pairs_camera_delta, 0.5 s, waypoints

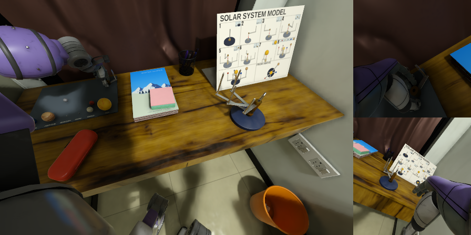R 431 123 179, -2 34 94, -9 -94 34, 96, tips 15 -12 123, 21 106 124, 4 106 125, -13 107 122. L -351 -178 608, 0 57 82, 37 76 -54, 33, tips 15 -23 124, 24 -71 126, 7 -71 126, -10 -40 66. Base. Head 30 55. Camera 418, 0 -57 -82

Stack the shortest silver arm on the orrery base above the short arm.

L: position x=+3 y=-2 z=+1 rotation rx=+0.1 ry=-17.4 rz=-24.7 thumb thumb_x=+0 thumb_y=+0 thumb_z=+0 index index_x=+0 index_y=-1 index_z=+0 middle middle_x=+0 middle_y=+0 middle_z=+0 ring ring_x=+0 ring_y=+0 ring_z=+0 | base forward=+0 left=+0 turn_left=+0.0
